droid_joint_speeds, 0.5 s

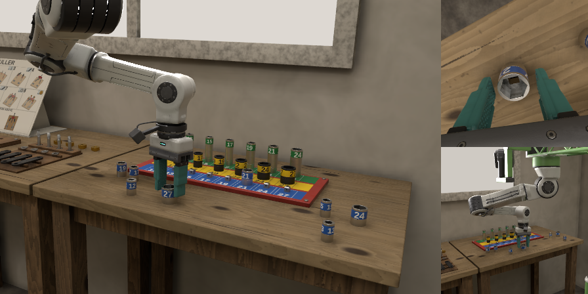R joints -60 78 117 133 -63 -80 -63, 571 -26 23, -1 1 -100, 26 96 0, 53. Torso joints 480. Base. Camera -248 -522 356, 88 40 -24, 42 -91 4

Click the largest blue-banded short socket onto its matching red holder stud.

[-0.01, -0.02, 0.03, -0.01, 0.05, 0.01, 0.00, 0.86, 0.000, 0.000, 0.000, 0.000]
